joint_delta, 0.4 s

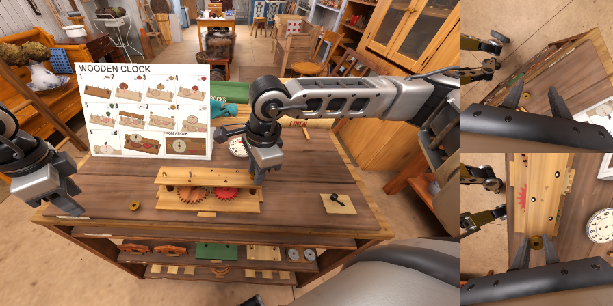R joints 82 57 -86 127 -95 91 166, 345 -198 114, 0 0 -100, 99 -11 0, 25. L joints 87 50 -89 108 -92 90 -18, 426 202 127, 0 0 -100, 97 24 0, 50. Torso joints 432. Base. Head -23 45. Camera 115 -31 468, 65 -27 -71, -39 -92 0

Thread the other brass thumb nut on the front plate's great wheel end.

R500500500501500500500491 L460384494462457480963500 B500500500 E501500
